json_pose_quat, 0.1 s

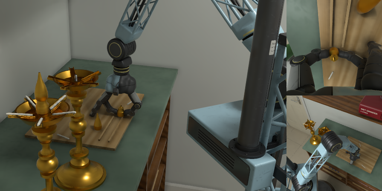R 586 276 24, 1 1 -100, 61 79 1, 23, tips 0 -25 157, 30 107 170, 0 21 159, -30 107 170. Base. Camera -689 796 756, 81 -39 -43, -42 -91 3
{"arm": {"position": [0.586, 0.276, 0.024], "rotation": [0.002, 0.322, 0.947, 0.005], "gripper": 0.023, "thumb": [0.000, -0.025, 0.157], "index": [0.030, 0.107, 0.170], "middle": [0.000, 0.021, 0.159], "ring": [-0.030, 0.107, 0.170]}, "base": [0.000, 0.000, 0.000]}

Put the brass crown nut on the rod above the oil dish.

{"arm": {"position": [0.585, 0.276, 0.042], "rotation": [0.001, 0.320, 0.948, 0.002], "gripper": 0.008, "thumb": [0.000, -0.012, 0.151], "index": [0.030, 0.099, 0.175], "middle": [0.000, -0.001, 0.148], "ring": [-0.030, 0.101, 0.174]}}
